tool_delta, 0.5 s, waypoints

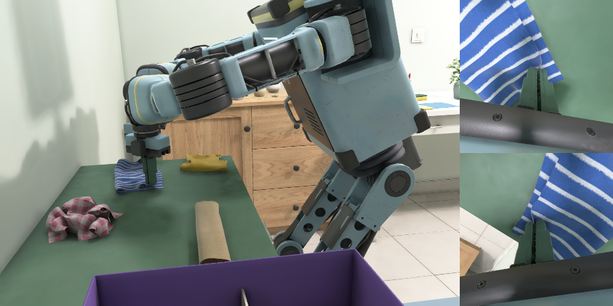R -274 354 1172, 0 100 0, -50 0 -86, 2. L -221 353 985, 0 100 0, 86 0 -51, 2. Base. Camera 1153, -1 28 96, 100 4 0

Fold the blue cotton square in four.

R503497506500500500501 L503503506500500500499 B500500500
